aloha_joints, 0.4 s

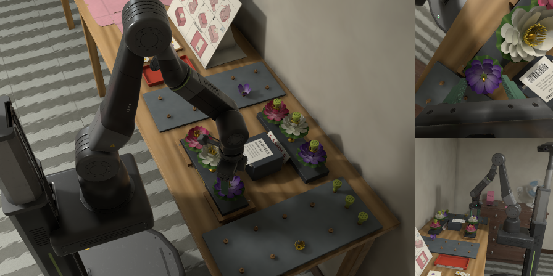R joints 8 30 110 0 39 32, 412 -118 910, 0 0 -100, 64 77 0, 75. Torso joints 466. Base. Camera 65 -868 2060, 23 61 -76, 94 -34 0
[0.146, 0.527, 1.925, -0.005, 0.687, 0.551, 0.68, 0.466, 0.000, 0.000, 0.000]

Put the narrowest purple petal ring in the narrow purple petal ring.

[0.142, 0.496, 1.915, -0.005, 0.729, 0.555, 0.68, 0.466, 0.000, 0.000, 0.000]
